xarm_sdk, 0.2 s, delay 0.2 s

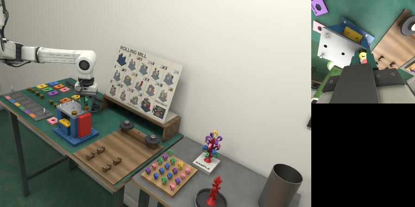R 709 60 155, 0 1 -100, 75 -66 0, 22. Base. Camera 179 -851 741, 66 59 -46, 71 -70 12
arm.set_servo_cartesian([709.3, 60.2, 155.5, -179.9, -0.4, 49.0])
arm.set_gripper_position(200)
base.move(0.0, 0.0, 0.0)

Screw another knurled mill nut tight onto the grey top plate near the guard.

arm.set_servo_cartesian([708.7, 60.4, 156.1, -179.6, 0.2, -3.4])
arm.set_gripper_position(0)
base.move(-0.1, 0.0, 0.0)
